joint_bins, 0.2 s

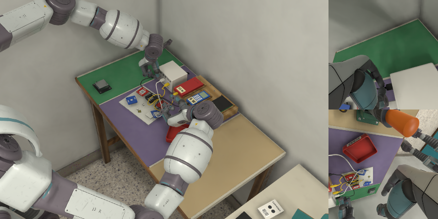R joints 46 28 -30 88 -82 89 -21, 678 -27 211, 21 97 -6, -65 10 -75, 12, tips 21 35 153, 23 81 155, 9 54 93. L joints 97 29 -122 65 -91 70 -34, 810 282 43, 14 -31 -94, 25 -91 34, 0, tips 25 -46 132, 28 -68 134, 9 -54 86. Torso joints 552. Base. Camera 87 -815 1234, 40 55 -74, 82 -58 1

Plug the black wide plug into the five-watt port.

128 128 128 128 128 128 128 26 128 128 128 128 128 128 128 128 128 128 128 128 127 128 128 128 26 127 132 127 128 126 128 128 128 129 128 128 128 128
